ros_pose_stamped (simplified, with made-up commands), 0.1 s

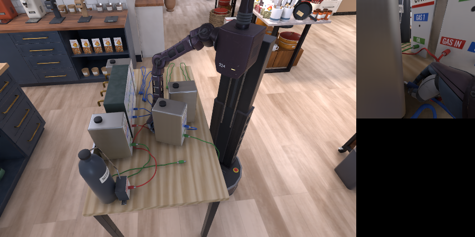R 399 -290 872, 20 57 -80, 96 -29 4, 2, tips 15 29 104, 13 52 105, 5 37 58, -8 34 52, -17 33 47. Base. Camera 943 357 1830, -54 -45 -71, -64 77 0
pose: {position: {x: 0.3992, y: -0.2896, z: 0.8716}, orientation: {x: -0.758, y: -0.569, z: -0.266, w: 0.176}}
gripper: {position: 0.0022}
thumb: {thumb_x: 0.0146, thumb_y: 0.0294, thumb_z: 0.1039}
index: {index_x: 0.0130, index_y: 0.0517, index_z: 0.1055}
middle: {middle_x: 0.0053, middle_y: 0.0368, middle_z: 0.0576}
ring: {ring_x: -0.0080, ring_y: 0.0342, ring_z: 0.0520}
little: {little_x: -0.0173, little_y: 0.0334, little_z: 0.0471}
base: {forward: 0.0000, left: 0.0000, turn_left: 0.000}

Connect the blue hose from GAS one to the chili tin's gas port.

pose: {position: {x: 0.3973, y: -0.2908, z: 0.8860}, orientation: {x: -0.758, y: -0.568, z: -0.266, w: 0.179}}
gripper: {position: 0.0000}
thumb: {thumb_x: 0.0161, thumb_y: 0.0569, thumb_z: 0.0895}
index: {index_x: 0.0191, index_y: 0.0214, index_z: 0.0892}
middle: {middle_x: 0.0053, middle_y: 0.0367, middle_z: 0.0554}
ring: {ring_x: -0.0081, ring_y: 0.0340, ring_z: 0.0514}
little: {little_x: -0.0173, little_y: 0.0328, little_z: 0.0457}
